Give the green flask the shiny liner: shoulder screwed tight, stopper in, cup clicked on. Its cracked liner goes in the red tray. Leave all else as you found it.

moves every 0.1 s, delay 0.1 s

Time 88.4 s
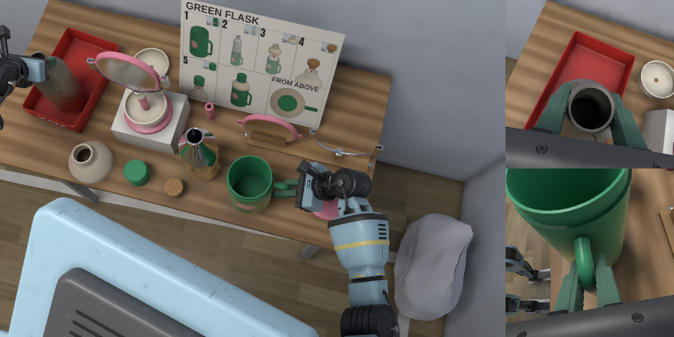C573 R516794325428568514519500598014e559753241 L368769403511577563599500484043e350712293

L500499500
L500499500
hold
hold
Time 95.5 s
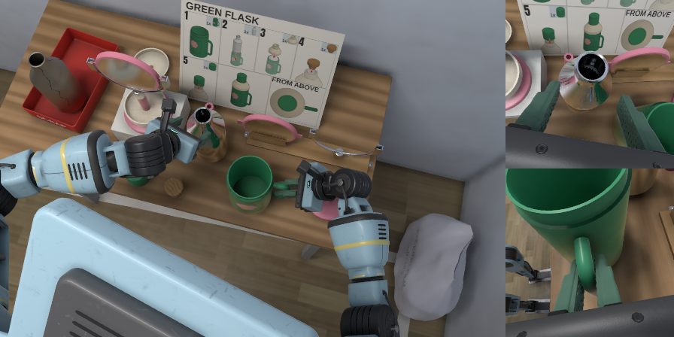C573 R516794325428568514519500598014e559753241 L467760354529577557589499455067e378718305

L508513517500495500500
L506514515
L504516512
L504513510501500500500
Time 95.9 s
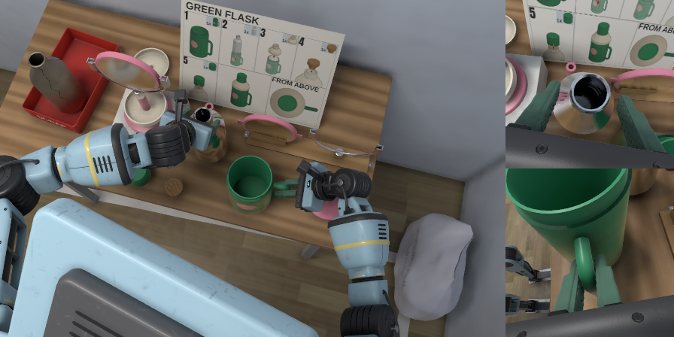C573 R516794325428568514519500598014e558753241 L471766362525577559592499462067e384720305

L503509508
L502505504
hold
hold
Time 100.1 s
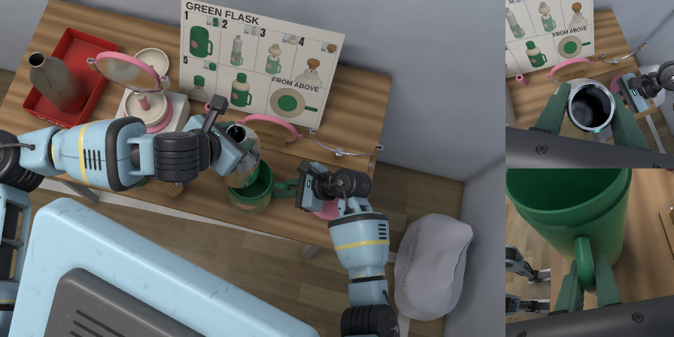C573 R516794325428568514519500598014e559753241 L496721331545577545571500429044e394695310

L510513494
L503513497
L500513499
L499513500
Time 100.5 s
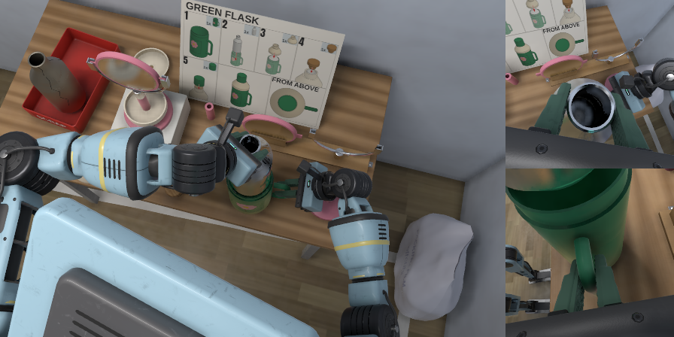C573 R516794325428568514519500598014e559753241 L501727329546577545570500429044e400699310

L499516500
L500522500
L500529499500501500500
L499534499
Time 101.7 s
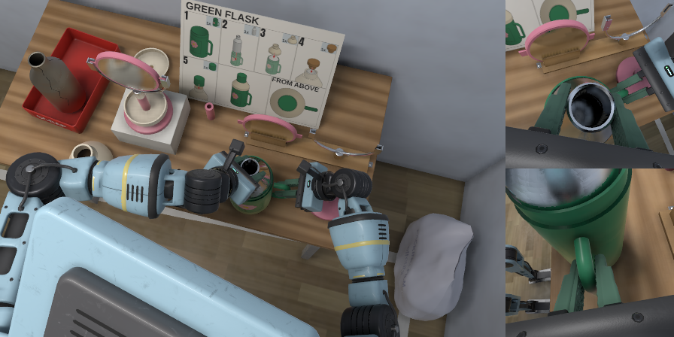C573 R516794325428568514519500598014e559753241 L501764329546577545570499429044e398719307

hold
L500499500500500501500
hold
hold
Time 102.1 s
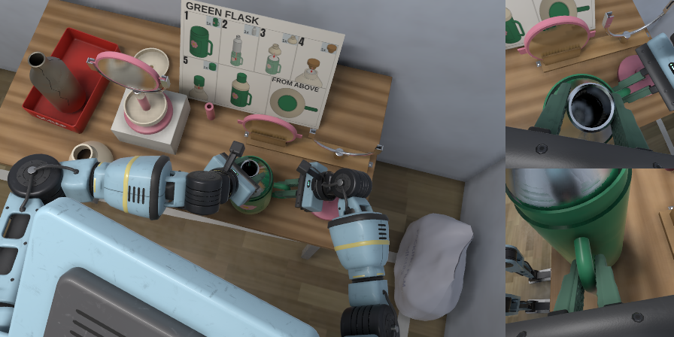C573 R516794325428568514519500598014e559753241 L501766329546577545570500429044e398720307

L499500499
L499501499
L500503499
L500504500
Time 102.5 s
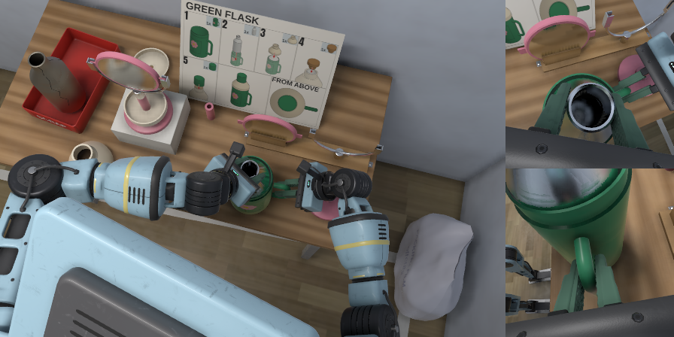C573 R516794325428568514519500598014e559753241 L501767329546577545570500429044e399720307

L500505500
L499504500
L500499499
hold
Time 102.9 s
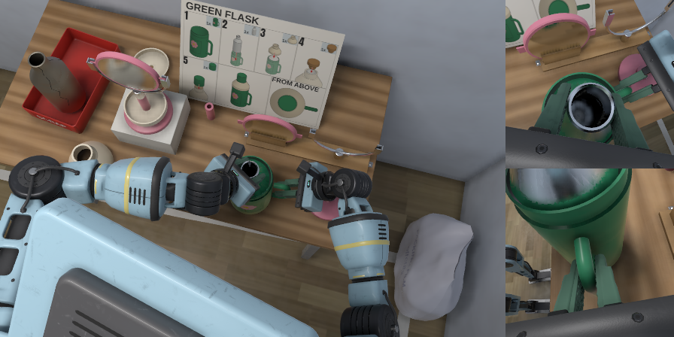C573 R516794325428568514519500598014e559753241 L501767329546577545570500429044e398721306

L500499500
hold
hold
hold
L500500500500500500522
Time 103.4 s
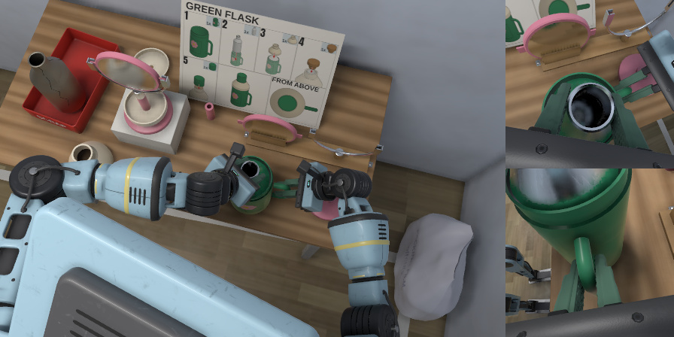C573 R516794325428568514519500598014e559753241 L501767329546577545570500429044e399721306

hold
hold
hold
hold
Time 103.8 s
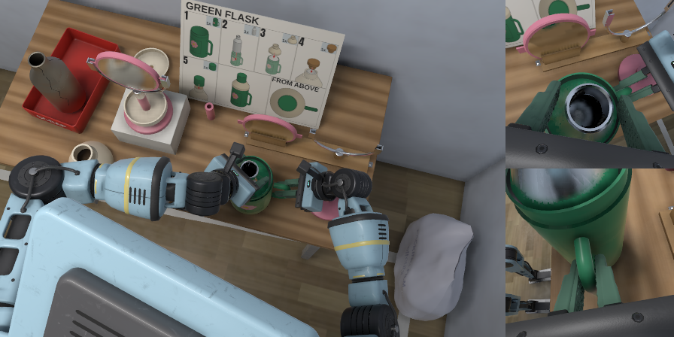C573 R516794325428568514519500598014e559753241 L501767329546577545570500429066e398721306

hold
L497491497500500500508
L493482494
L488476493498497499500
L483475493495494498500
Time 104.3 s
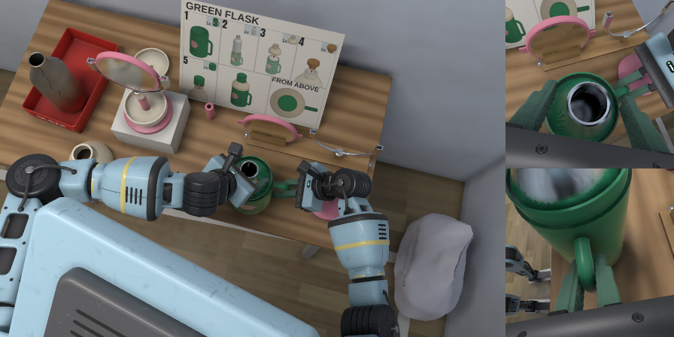C573 R516794325428568514519500598014e559753241 L499763328546577545570500429074e397719307

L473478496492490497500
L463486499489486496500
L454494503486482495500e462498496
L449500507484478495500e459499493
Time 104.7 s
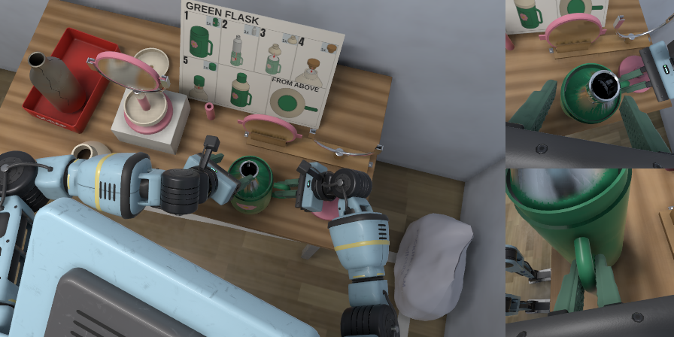C573 R516794325428568514519500598014e559753241 L485754326542580542581487443074e383716306

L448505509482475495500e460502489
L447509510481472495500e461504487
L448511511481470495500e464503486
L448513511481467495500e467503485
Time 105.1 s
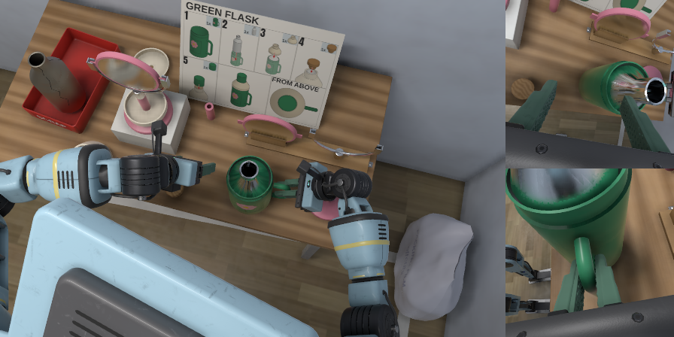C573 R516794325428568514519500598014e559753241 L463757330534588534594469484074e366718301

L448514512482465496500e471502485
L449516511482465498500e475502486
L449517512483464499500e478501487
L450517513484464500500e480500488
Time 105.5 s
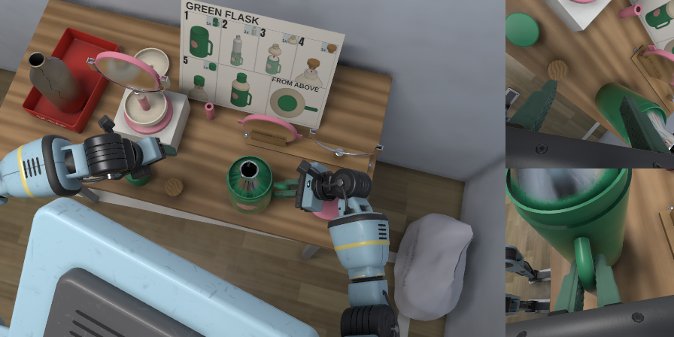C573 R516794325428568514519500598014e559753241 L440763335524594523585468542074e354718294

L450519512486464501500e483500488
L451520513488465501500
L452521513489466502500
L452522513490467504500
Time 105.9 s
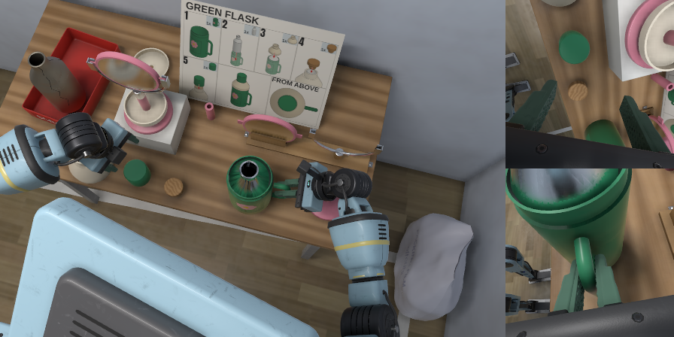C573 R516794325428568514519500598014e559753241 L421770340514598514555480581074e348719290

L453522513491469504500
L455522514493473504500
L457522513495477504500
L462520512496481504500
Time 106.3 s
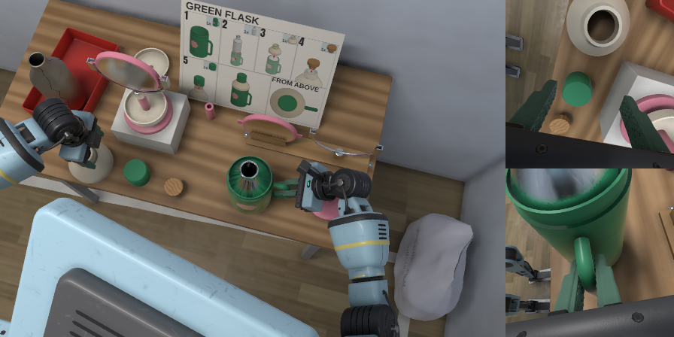C573 R516794325428568514519500598014e559753241 L401780346504600504513496599074e345720287

L470516509497486503500
L481510506499492502500
L491504503
L497501501
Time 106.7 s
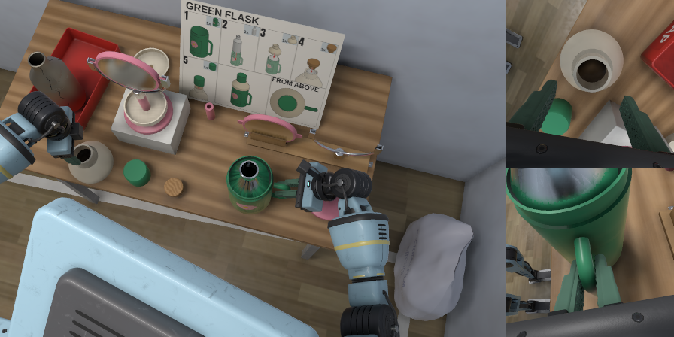C573 R516794325428568514519500598014e559753241 L387787350500600499490500600074e345721286

L500500500
hold
hold
hold
L500508500
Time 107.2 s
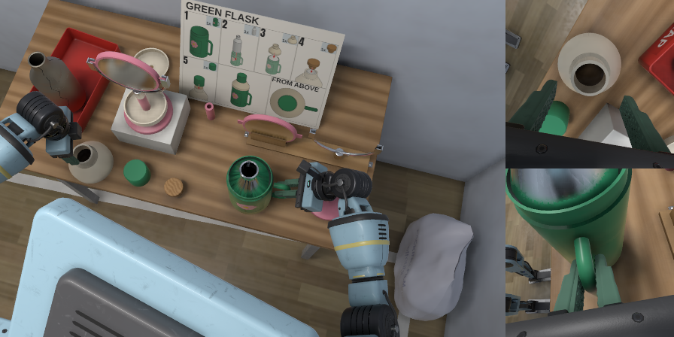C573 R516794325428568514519500598014e559753241 L387787350499600500491500600074e345721286

L500517501
L500523500
L500525500
L500524500
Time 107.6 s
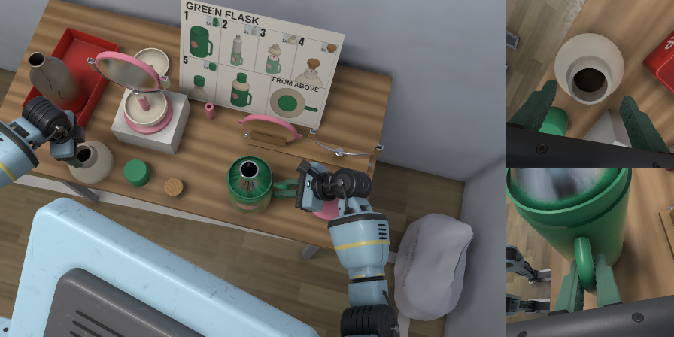C573 R516794325428568514519500598014e559753241 L387795350500600500490500600074e346724287

L500522500
L500518500
L500514500
L500508500
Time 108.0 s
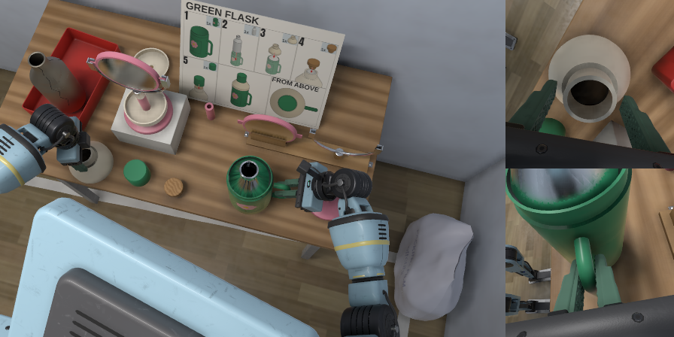C573 R516794325428568514519500598014e559753241 L387804350500600500490500600074e349727287

hold
hold
L500499500500500500460
L500500500500500500460
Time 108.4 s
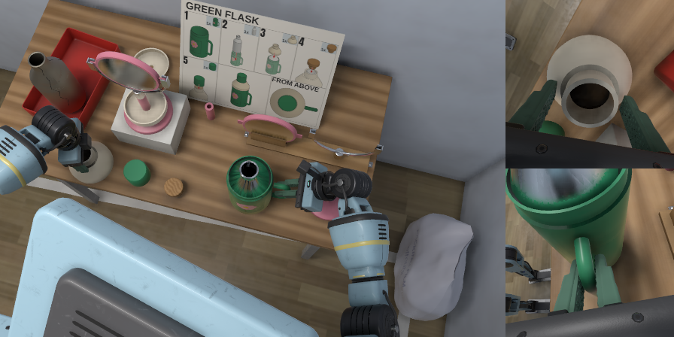C573 R516794325428568514519500598014e559753241 L387805350500600500490500600070e349728287

L500500501500500500460
L500500500500500500460
L500500500500500500490
L500500500500500500490
L500500500500500500490
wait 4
L500490500e496492502
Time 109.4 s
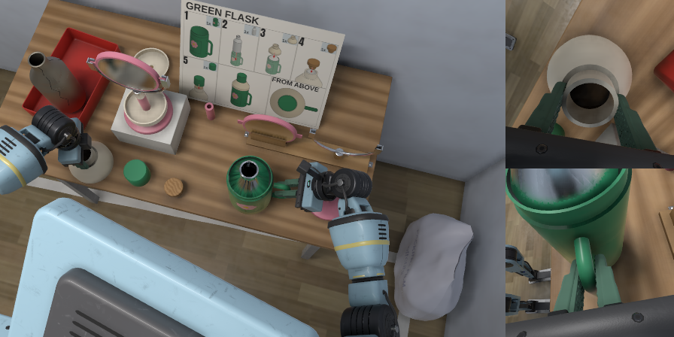C573 R516794325428568514519500598014e559753241 L387805350500600500490500600055e349728287

L500478500
L500465501
L501456501
L502450500
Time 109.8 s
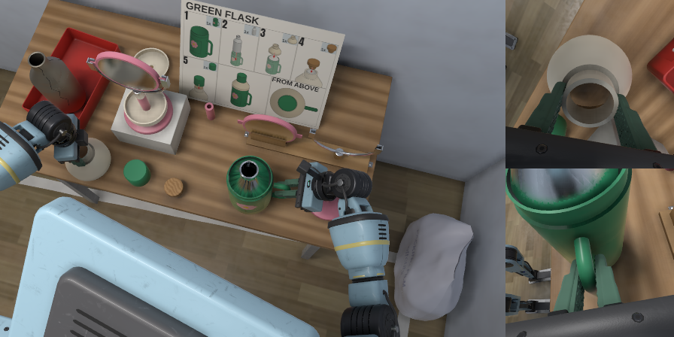C573 R516794325428568514519500598014e559753241 L387796350499600500490500600055e346724287

L504448498
L511450496499502500500
L520452494
L530457491500503500500
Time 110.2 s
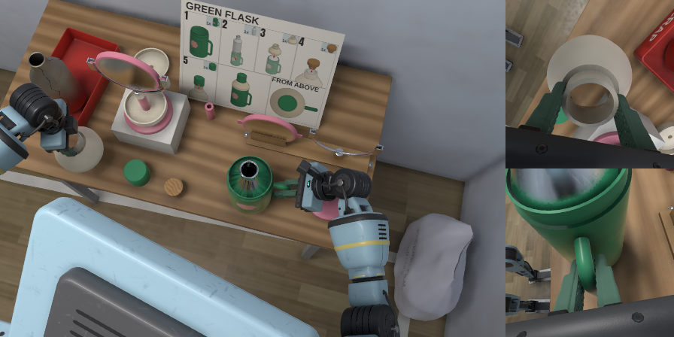C573 R516794325428568514519500598014e559753241 L389774349499600500492500600055e344716287

L536463488500503500500
L541467487500503499500
L544471488499504499500
L545473489499504500500
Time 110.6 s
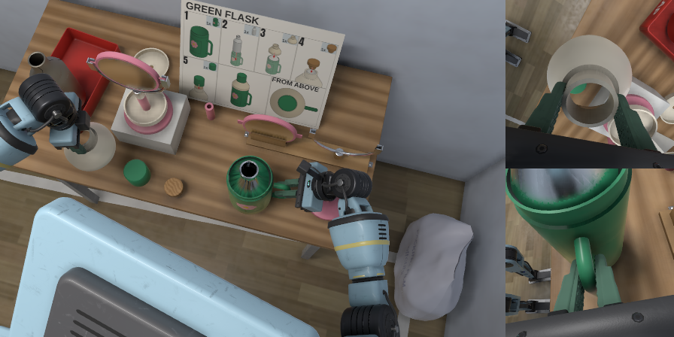C573 R516794325428568514519500598014e559753241 L406756344500600500497500600055e351713294

L546475489500504500500e528490519
L547475490500504500500e528482519
L547475492500504500500e530476519
L548477493500504500500e533475518
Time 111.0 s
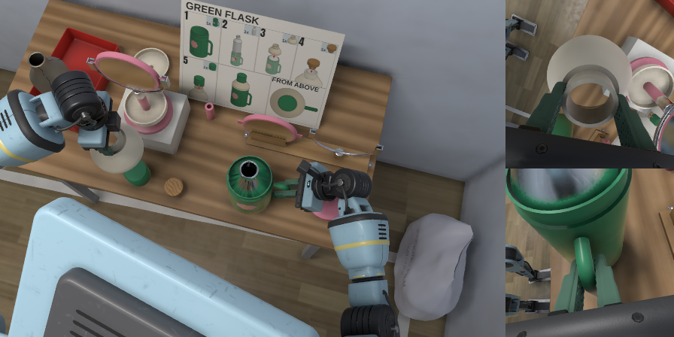C573 R516794325428568514519500598014e559753241 L424746340500600500503500600055e360708300

L548478493500504499500e534474515
L549480493500504499500e537477513
L549483493500504500500e540476511
L550487492500504500500e542480508
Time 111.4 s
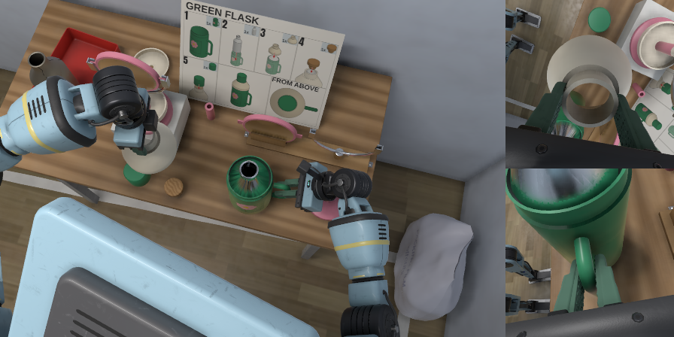C573 R516794325428568514519500598014e559753241 L445736336500600500509500600055e375697308

L551487492501504499500
L551490491501504499500
L552493491500504500500
L552497490500504500500
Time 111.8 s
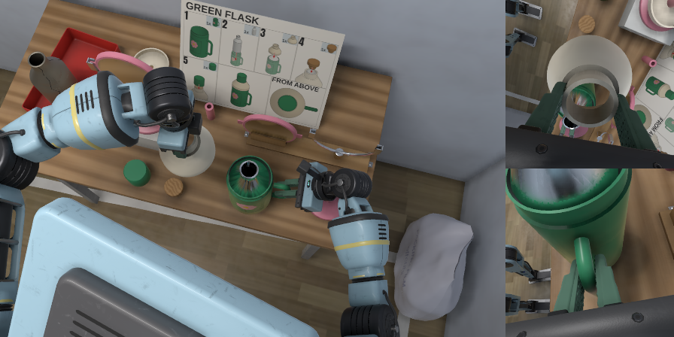C573 R516794325428568514519500598014e559753241 L467731332500600500515500599055e395691310

L551502490501503500500
L547509490501503499500
L541515492
L528523495500502500500
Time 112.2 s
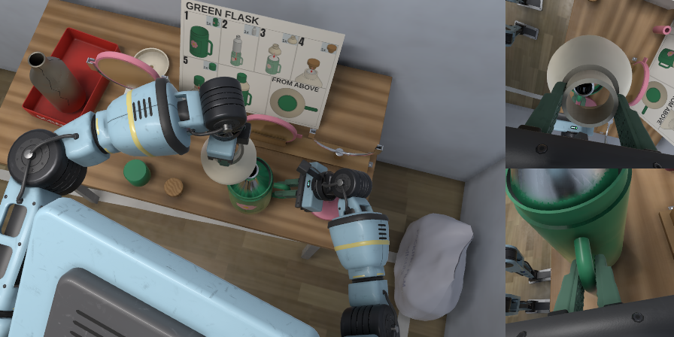C573 R516794325428568514519500598014e559753241 L490732328500600500520500598055e416690308

L516529497
L506534498
L501535500
L499530500
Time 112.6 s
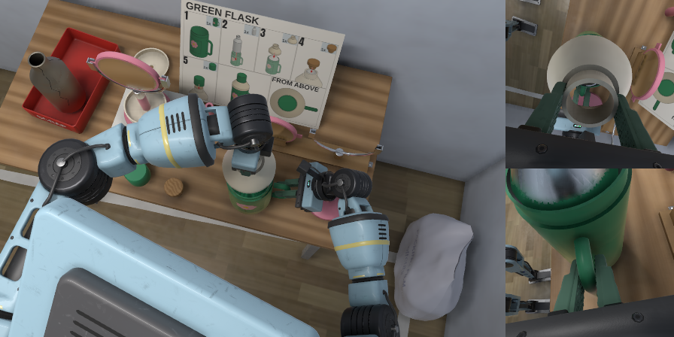C573 R516794325428568514519500598014e559753241 L498744326499600499522501598055e424696306

L499525500
L500519500
L500515500
L500508500
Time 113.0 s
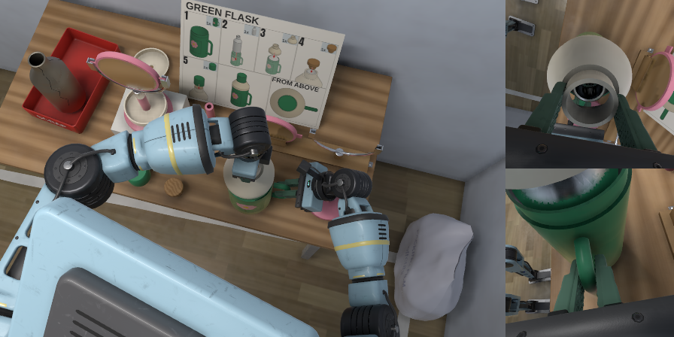C573 R516794325428568514519500598014e559753241 L498756326500600499521501598055e424702306

hold
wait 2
L500501500
L500503499
L500504499
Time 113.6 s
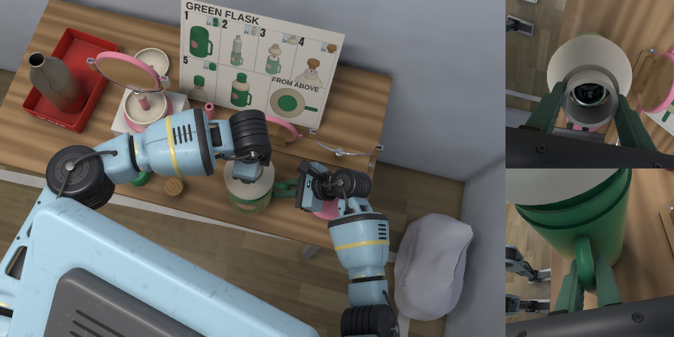C573 R516794325428568514519500598014e559753241 L498758326500600499521501598055e424703306

L500504500
L501504501
L502504501
L501504501
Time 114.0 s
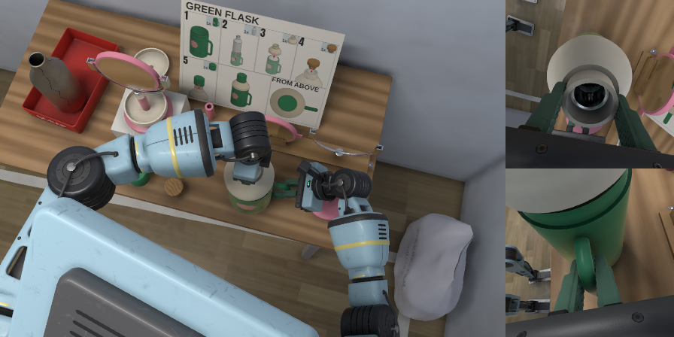C573 R516794325428568514519500598014e559753241 L498760326500600499521501598055e424704305

L500504500
L500504500
L500505500
L500505500
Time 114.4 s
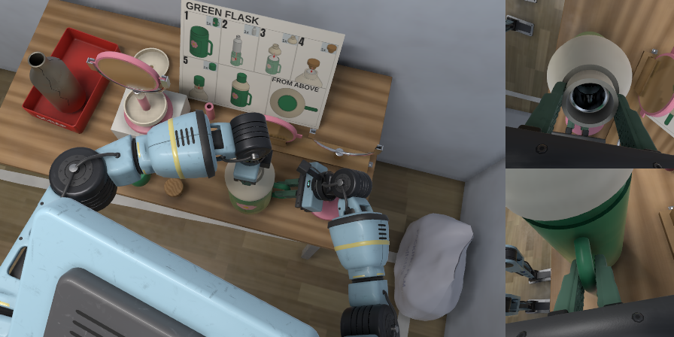C573 R516794325428568514519500598014e559753241 L499761326500600499521501598055e424705305

L500505500
L500505500
L500500500
hold
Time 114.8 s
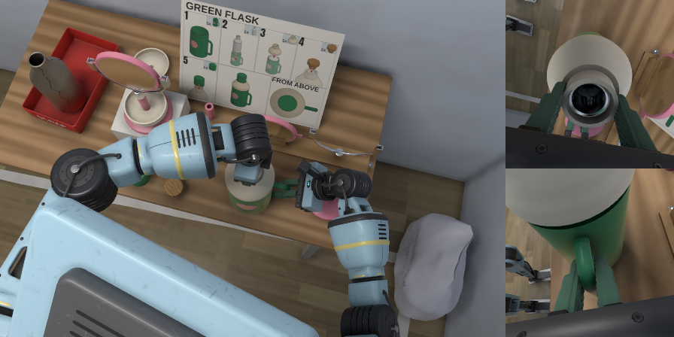C573 R516794325428568514519500598014e559753241 L499763326500600499521501598055e425706305

hold
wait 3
L500500499500513500500
L500500499500528500500
L500501500500540500500
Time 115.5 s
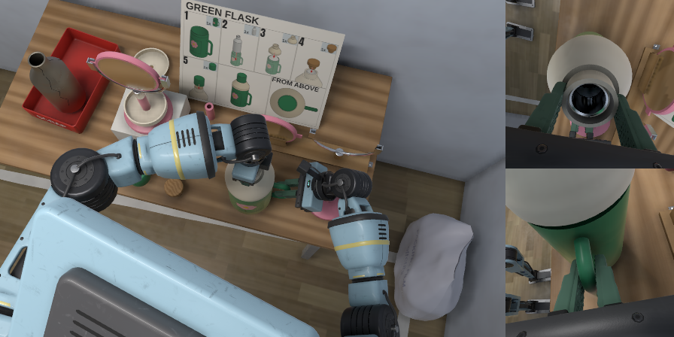C573 R516794325428568514519500598014e559753241 L499763326500600500540500592055e424705305

L500501500500547500500
L500501500500550501500
L500502500499551501500
L500502500499551501500
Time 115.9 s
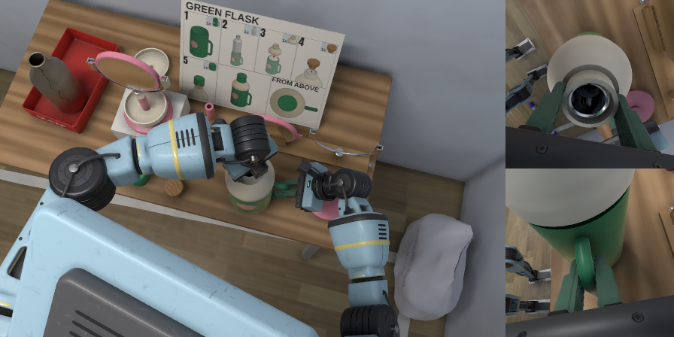C573 R516794325428568514519500598014e559753241 L499763326500600500587500549055e424705305

L500502500499550501500
L500502500499551502500
L500502500500552502500
L500502500500551502500
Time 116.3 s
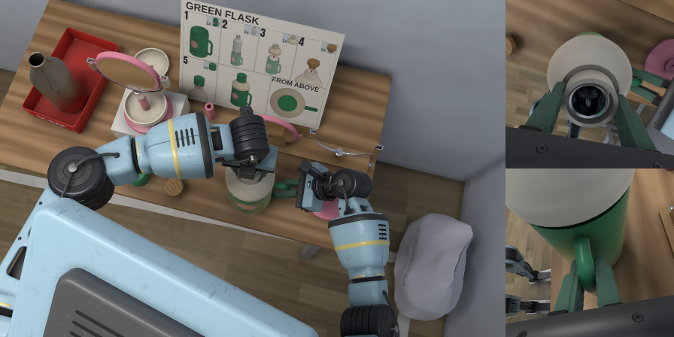C573 R516794325428568514519500598014e559753241 L499763326501600500597499475055e424704306

L500502500500551502500
L500502500500551502500
L499502500500552502500
L499502500500551502500
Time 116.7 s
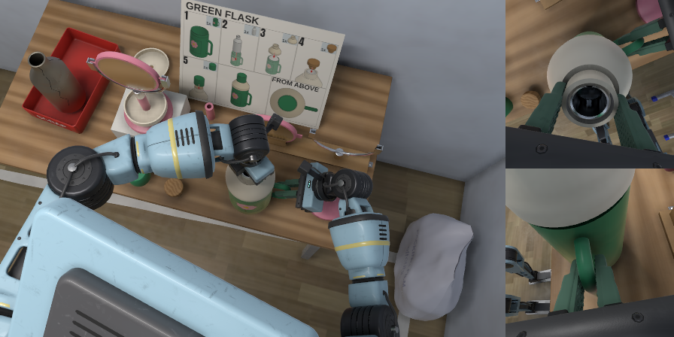C573 R516794325428568514519500598014e559753241 L499763326501600499543499410055e424703306

L500502500501551502500
L500502500501552502500
L501502501501551502500
L501502501501551502500
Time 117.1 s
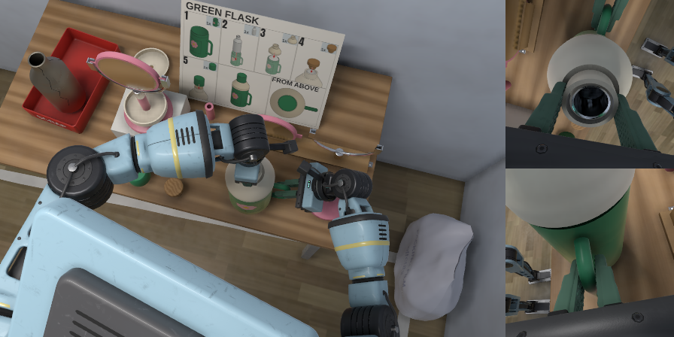C573 R516794325428568514519500598014e559753241 L498764326500600499468499405055e424702306

L501502500501551501500
L501501500500551500500
L501501500500551501500
L501501499500552501500
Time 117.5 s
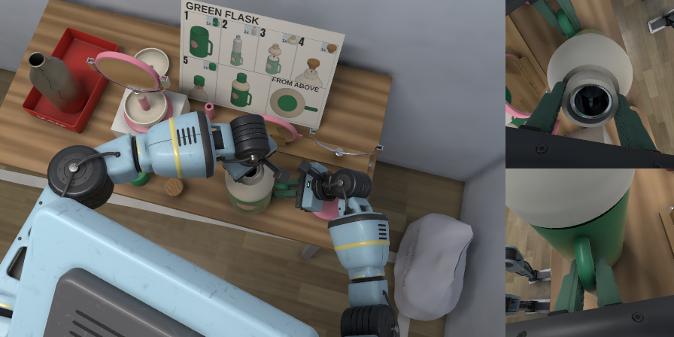C573 R516794325428568514519500598014e559753241 L498764326500600499416500446055e424702306

L501501499500551501500
L500501499499551501500
L500501499499551501500
L500501499499551502500
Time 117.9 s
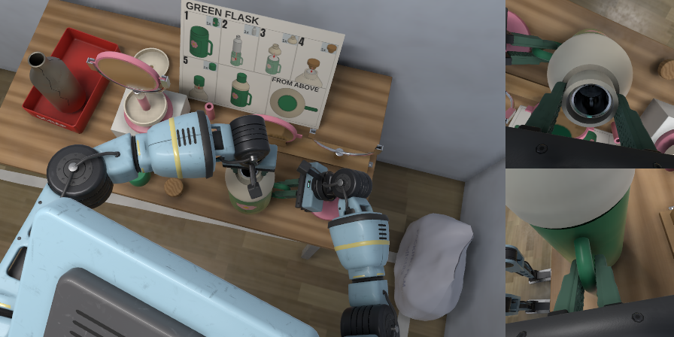C573 R516794325428568514519500598014e559753241 L499764326501600500405501530055e424702306

L500501499500549502500
L499501499500542502500
L499501500500533502511
L499501500500519502500
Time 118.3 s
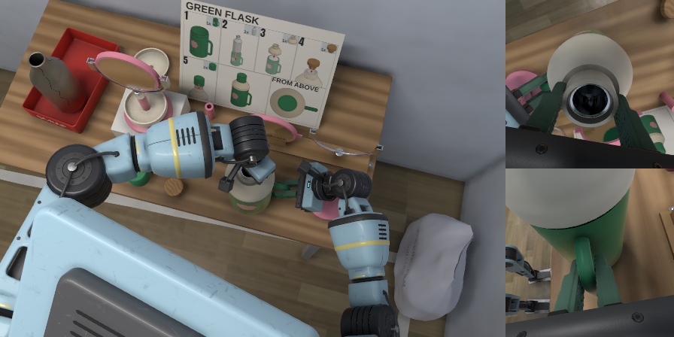C573 R516794325428568514519500598014e559753241 L499764326501600500441501580061e424701306

hold
hold
L500500500500497501500
L500500500500487500500
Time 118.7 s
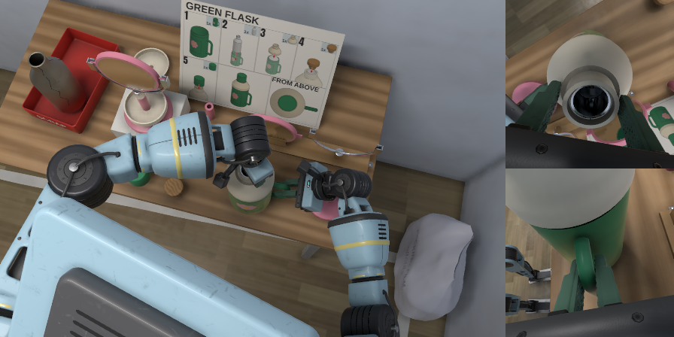C573 R516794325428568514519500598014e559753241 L498764326500600500444500583066e424701306

L500500500500474500500
L500500500500461500500
L500500500501453499500
L500500500501449499500
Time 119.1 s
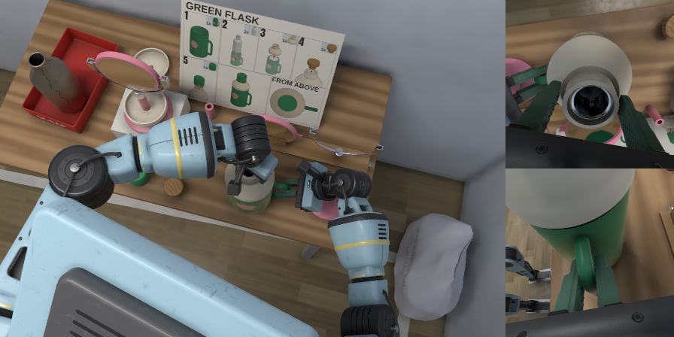C573 R516794325428568514519500598014e559753241 L499764326500600499414500551066e425701305

L500500500501448499500
L500500500500448499500
L500500500500448499500
L500501500501448499500
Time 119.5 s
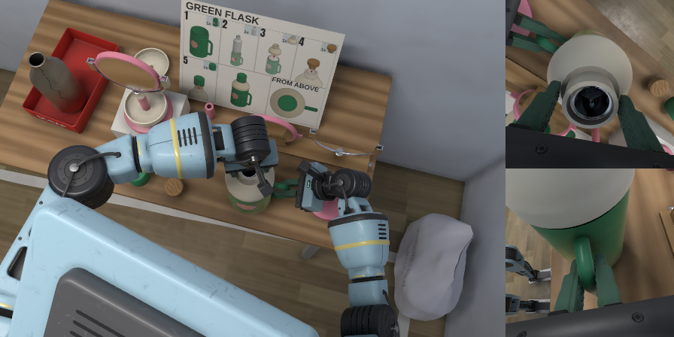C573 R516794325428568514519500598014e559753241 L498764326500600500403500476066e424702306

L500500500501448499500
L500500500500448499500
L500500500500448499500
L500500500501448500500
